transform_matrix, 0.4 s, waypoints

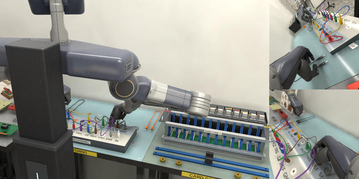R 350 -45 61, -31 42 -85, 86 50 -6, 0, tips 13 39 124, 17 58 125, 6 45 63, -10 43 56, -22 42 51. L 459 290 54, 0 0 -100, 0 100 0, 6, tips 17 -32 107, 18 -62 108, 6 -44 74, -10 -40 66, -22 -39 59. Base. Camera -828 -551 787, 88 28 -39, 31 -95 1
right matrix: -0.404 0.862 -0.305 0.350 0.755 0.503 0.421 -0.045 0.516 -0.060 -0.854 0.061; gripper: 0.000; thumb: 0.013 0.039 0.124; index: 0.017 0.058 0.125; middle: 0.006 0.045 0.063; ring: -0.010 0.043 0.056; little: -0.022 0.042 0.051
left matrix: -1.000 0.001 0.002 0.459 0.001 1.000 -0.001 0.290 -0.002 -0.001 -1.000 0.054; gripper: 0.006; thumb: 0.017 -0.032 0.107; index: 0.018 -0.062 0.108; middle: 0.006 -0.044 0.074; ring: -0.010 -0.040 0.066; little: -0.022 -0.039 0.059
base: 0.000 0.000 0.000

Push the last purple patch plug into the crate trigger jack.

right matrix: -0.404 0.862 -0.307 0.350 0.758 0.503 0.415 -0.046 0.513 -0.065 -0.856 0.051; thumb: 0.020 0.073 0.105; index: 0.023 0.024 0.106; ring: -0.011 0.042 0.056
left matrix: -1.000 0.001 0.001 0.459 0.001 1.000 -0.001 0.290 -0.001 -0.001 -1.000 0.054; middle: 0.006 -0.044 0.073; ring: -0.010 -0.040 0.067; little: -0.021 -0.039 0.059
